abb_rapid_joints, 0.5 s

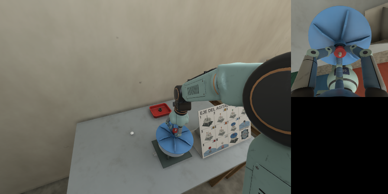R joints 1 11 112 0 48 124, 418 -8 195, 1 0 -100, -57 -82 0, 26, tips 0 -21 146, 19 12 146, -18 10 146. Torso joints 278. Base. Camera 58 200 721, 79 -9 -61, -12 -99 0
MoveAbsJ [1.0,11.1,112.4,-0.1,48.3,123.9], vmax, fine, tool0;
g_MoveTo 26.1;
Set_thumb [0.0,-20.5,146.2];
Set_index [19.4,11.6,146.3];
Set_middle [-17.6,9.6,146.0];
Set_torso [277.8];
Set_base [0.0,0.0,0.0];

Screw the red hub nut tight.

MoveAbsJ [1.0,11.3,112.1,-0.3,48.4,167.6], vmax, fine, tool0;
g_MoveTo 11.4;
Set_thumb [0.0,-8.4,141.1];
Set_index [3.9,2.0,138.4];
Set_middle [-1.4,2.7,137.9];
Set_base [0.0,-0.1,0.0];
